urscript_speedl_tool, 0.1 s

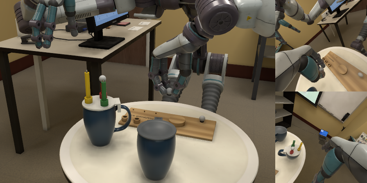R -218 194 845, 0 100 0, -38 0 -93, 119, tips 21 -13 152, 30 130 154, 6 130 155. L 91 320 766, -1 100 -1, 81 0 -59, 8, tips 22 -42 153, 34 -71 154, 9 -70 154. Camera 474, 0 40 92, 100 -1 0

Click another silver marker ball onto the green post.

speedl(in_tool([0.000, 0.000, 0.000, 0.00, 0.00, 0.00]), a=5) # right
rq_move(0) # right
set_thumb([0.000, 0.000, 0.000]) # right
set_index([0.000, 0.000, 0.000]) # right
set_middle([0.000, 0.000, 0.000]) # right
speedl(in_tool([-0.158, -0.090, -0.115, -0.02, 0.03, 0.64]), a=5) # left
rq_move(255) # left
set_thumb([0.000, 0.000, 0.000]) # left
set_index([0.000, 0.000, 0.000]) # left
set_middle([0.000, 0.000, 0.000]) # left
